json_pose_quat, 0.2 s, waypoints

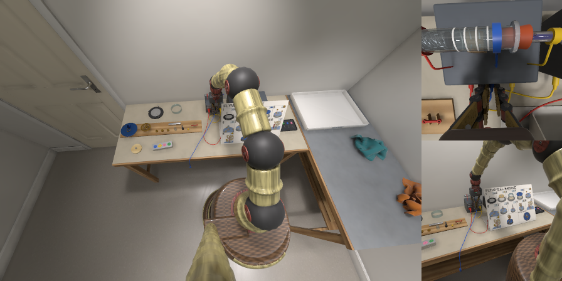R 740 95 54, 1 0 -100, 0 -100 0, 10. Base. Camera 47 188 928, 45 -4 -89, -8 -100 0
{"arm": {"position": [0.740, 0.095, 0.054], "rotation": [0.002, -1.000, -0.002, -0.005], "gripper": 0.010}, "base": [0.000, 0.000, 0.000]}

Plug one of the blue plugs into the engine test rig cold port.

{"arm": {"position": [0.738, 0.095, 0.055], "rotation": [0.001, -1.000, -0.001, -0.004], "gripper": 0.000}}
